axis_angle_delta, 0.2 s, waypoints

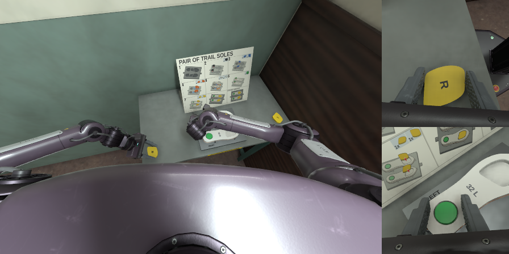R 489 -58 927, 71 -23 -67, -31 -95 0, 43. L 295 205 891, -2 -59 -81, -100 4 0, 55. Base. Camera 118 5 1532, 45 2 -89, 4 -100 0

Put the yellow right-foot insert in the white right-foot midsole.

right position: 0.2 -3.2 1.5; rotation: 0.06 0.61 0.79 0.7; gripper: 7.3
left position: 0.0 -0.2 2.6; rotation: 0.29 -0.31 -0.91 0.6; gripper: 5.2
base: 0.0 0.0 0.0
